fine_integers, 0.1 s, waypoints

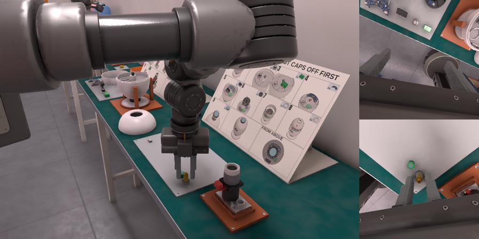R 441 -234 856, 0 0 -100, 75 -67 0, 24. L 529 482 1053, 0 0 -100, 0 -100 0, 110. Camera 47 -710 1315, 56 70 -45, 78 -63 -2
44143,-23382,85571,-28636,-12835,-19,2378,52942,48169,105286,-31416,-2,10,11000

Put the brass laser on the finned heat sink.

44152,-23396,85198,-28772,-12700,-42,0,52932,48161,105293,-31419,-3,9,11000
